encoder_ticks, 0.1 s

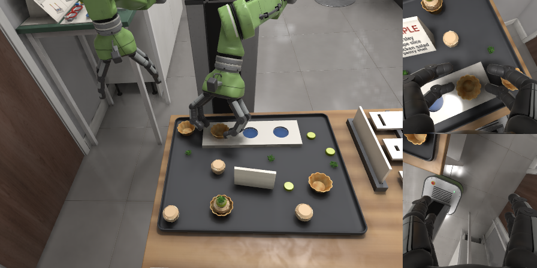R joints 4 -42 89 72 105 165 166, 400 -217 987, 0 0 -100, 42 -91 0, 126, tips 18 -74 147, 18 74 147, -18 74 147, -18 -74 147. L joints -23 -41 81 62 154 83 -111, 511 19 922, 50 -19 -85, -34 -94 0, 52, tips 18 34 133, 18 -34 134, -18 -34 133, -18 34 133. Torso joints 752. Base. Camera 961 86 1413, -66 -15 -73, -12 99 -10
2088,1565,3062,2865,3242,3926,3940,126,18,-74,147,18,74,147,-18,74,147,-18,-74,147,1783,1583,2973,2751,3806,2994,790,52,18,34,133,18,-34,134,-18,-34,133,-18,34,133,752,0,0,2048

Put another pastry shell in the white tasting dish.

2088,1566,3062,2865,3242,3925,3940,126,18,-74,147,18,74,147,-18,74,147,-18,-74,147,1772,1593,2986,2741,3824,3015,724,52,18,34,133,18,-34,134,-18,-34,133,-18,33,133,752,0,0,2048
